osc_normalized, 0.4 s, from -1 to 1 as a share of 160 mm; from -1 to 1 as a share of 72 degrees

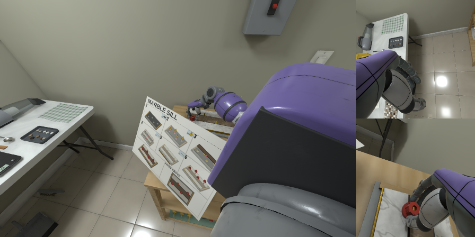R 438 -566 49, -1 -1 -100, 100 7 -2, 27, tips 16 26 124, 24 68 125, 6 68 125, -10 42 57. L 558 292 503, -37 21 -91, -79 44 42, 30, tips 15 -24 125, 23 -69 125, 6 -69 125, -10 -40 66. Base. Head -49 41. Camera 122 -63 549, 50 -56 -66, -75 -66 0

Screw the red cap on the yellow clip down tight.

[0.001, -0.004, -0.003, 0.007, 0.001, 0.471, 0.29, -0.007, -0.008, 0.000, 0.000, 0.007, 0.000, 0.000, 0.006, 0.001, 0.000, -0.010, 0.041, 0.000, 0.000, 0.000, 0.000, 0.000, 0.000, 0.38, 0.000, 0.000, 0.000, 0.000, 0.000, 0.000, 0.000, 0.000, 0.000, 0.000, 0.000, 0.000, 0.000, 0.000, 0.000, 0.000, 0.000]
